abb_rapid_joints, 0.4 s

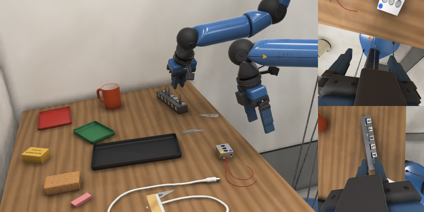R joints -12 16 72 -30 -85 84, 559 -226 115, 17 -47 -87, -94 -34 0, 20. L joints -17 -3 96 0 -106 27, 357 130 94, -21 6 -98, 17 -98 -10, 94. Torso joints 831. Base. Camera 680 1139 628, -3 -92 -40, -99 8 -11
T_ROB_R: MoveAbsJ [-12.1,16.0,72.0,-29.8,-84.5,84.4], vmax, fine, tool0;
T_ROB_R: g_MoveTo 19.9;
T_ROB_L: MoveAbsJ [-17.1,-2.7,96.1,0.1,-106.1,27.3], vmax, fine, tool0;
T_ROB_L: g_MoveTo 94.0;
Set_torso [830.9];
Set_base [0.0,0.0,0.0];

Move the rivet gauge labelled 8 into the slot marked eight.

T_ROB_R: MoveAbsJ [-13.8,15.7,72.4,-29.9,-85.6,85.9], vmax, fine, tool0;
Set_base [0.2,-0.1,0.0];
